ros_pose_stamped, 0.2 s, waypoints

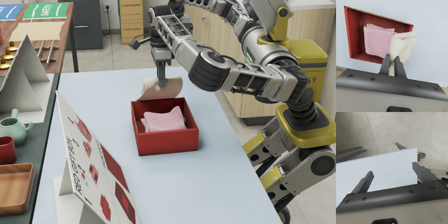R 327 -399 113, -1 0 -100, -99 -10 1, 108. L 413 87 164, 0 1 -100, 11 -99 -1, 13. Base. Camera 467 1355 739, -5 -88 -48, -100 6 -1
right_pose: {position: {x: 0.3274, y: -0.3993, z: 0.1128}, orientation: {x: 0.743, y: -0.670, z: -0.002, w: 0.003}}
right_gripper: {position: 0.1078}
left_pose: {position: {x: 0.4128, y: 0.0871, z: 0.1644}, orientation: {x: -0.999, y: -0.053, z: -0.001, w: 0.005}}
left_gripper: {position: 0.0134}
base: {forward: 0.0000, left: 0.0000, turn_left: 0.000}

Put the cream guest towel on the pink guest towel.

left_pose: {position: {x: 0.4124, y: 0.0942, z: 0.1614}, orientation: {x: -0.999, y: -0.053, z: -0.002, w: 0.005}}
left_gripper: {position: 0.0089}
base: {forward: 0.0000, left: 0.0001, turn_left: 0.000}
